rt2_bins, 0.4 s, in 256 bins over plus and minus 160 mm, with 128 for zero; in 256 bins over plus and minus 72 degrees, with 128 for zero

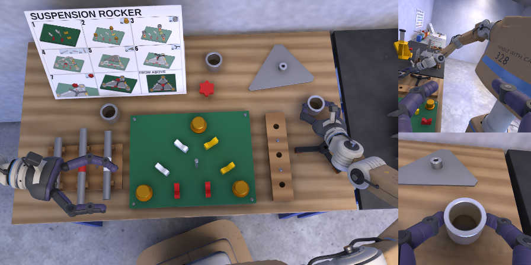R 435 -540 31, 80 -18 -58, -22 -97 0, 47, tips 0 -32 146, 0 32 146. L 347 83 394, -49 -87 -7, -83 45 33, 72, tips 0 45 146, 0 -44 147. Base. Camera 175 -52 1159, 26 -10 -96, -36 -93 0

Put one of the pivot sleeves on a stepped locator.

0 124 135 170 128 127 131 189 128 128 128 128 128 128 128 128 128 128 128 128 108 128 128 128 128 128 128 128 128 128
